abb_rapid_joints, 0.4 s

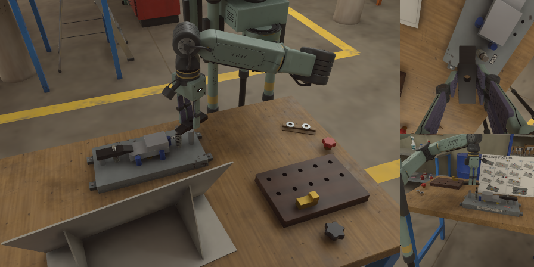R joints 0 108 70 102 67 105 -41, 489 -368 140, 0 1 -100, -92 -39 0, 32. Torso joints 558. Base. Camera 1218 -601 731, -72 26 -65, 36 93 -2
MoveAbsJ [-0.2,107.9,69.7,102.1,67.4,105.3,-41.0], vmax, fine, tool0;
g_MoveTo 31.7;
Set_torso [558.5];
Set_base [0.0,0.0,0.0];

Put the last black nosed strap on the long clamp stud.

MoveAbsJ [6.6,108.9,71.6,97.6,68.0,105.1,-18.1], vmax, fine, tool0;
g_MoveTo 19.9;
Set_torso [559.6];
Set_base [-0.2,-0.1,0.0];
